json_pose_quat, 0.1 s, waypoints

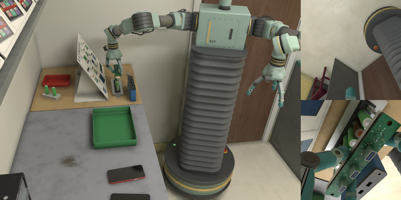R 191 -594 116, -2 4 -100, -33 94 4, 61, tips 0 -10 146, 45 27 147, -45 27 146. L 534 198 258, 0 0 -100, 0 -100 0, 142, tips 0 82 147, 71 -41 147, -71 -41 147. Base. Camera 1709 -179 929, -83 -11 -54, -15 99 3
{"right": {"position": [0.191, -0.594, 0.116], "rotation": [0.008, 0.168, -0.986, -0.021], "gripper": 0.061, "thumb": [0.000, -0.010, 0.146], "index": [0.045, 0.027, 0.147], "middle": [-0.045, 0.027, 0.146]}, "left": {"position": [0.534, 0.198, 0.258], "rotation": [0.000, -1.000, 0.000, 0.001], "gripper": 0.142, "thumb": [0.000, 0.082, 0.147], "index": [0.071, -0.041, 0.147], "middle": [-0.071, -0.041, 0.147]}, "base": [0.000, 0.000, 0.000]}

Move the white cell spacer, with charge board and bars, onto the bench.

{"right": {"position": [0.114, -0.555, 0.106], "rotation": [-0.002, 0.167, -0.986, 0.004], "gripper": 0.046, "thumb": [0.000, -0.003, 0.142], "index": [0.044, 0.022, 0.147], "middle": [-0.043, 0.021, 0.146]}, "left": {"position": [0.533, 0.198, 0.258], "rotation": [0.000, -1.000, 0.000, 0.000]}}
